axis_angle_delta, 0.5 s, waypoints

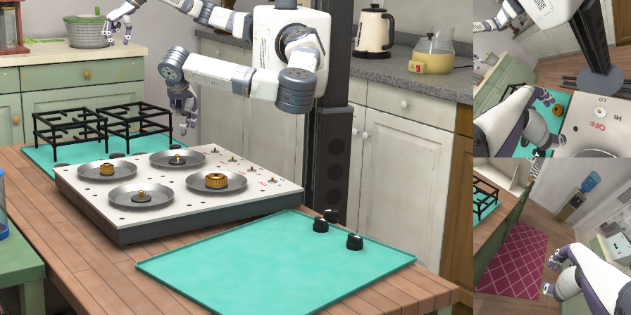R 531 -399 268, 0 -1 -100, 100 1 0, 31, tips 15 24 124, 24 69 126, 6 69 125, -10 40 66, -21 39 60. L 431 273 120, 3 -1 -100, 41 91 0, 67, tips 15 -5 124, 24 -87 125, 6 -88 126, -10 -40 66, -21 -39 60. Base. Camera 835 2141 628, -27 -92 -30, -96 28 1

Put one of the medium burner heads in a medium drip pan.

right position: 0.0 0.0 0.0; gripper: 3.2; thumb: 0.0 0.0 0.0; index: 0.0 0.0 0.0; middle: 0.0 0.0 0.0; ring: 0.0 0.0 0.0; little: 0.0 0.0 0.0
left position: 0.0 -6.7 -4.1; rotation: 0.05 0.07 -1.00 25.9; gripper: 6.8; thumb: -0.1 0.0 0.0; index: 0.0 0.0 0.0; middle: 0.0 0.0 0.0; ring: 0.0 0.0 0.0; little: 0.0 0.0 0.0
base: 0.0 0.0 0.0
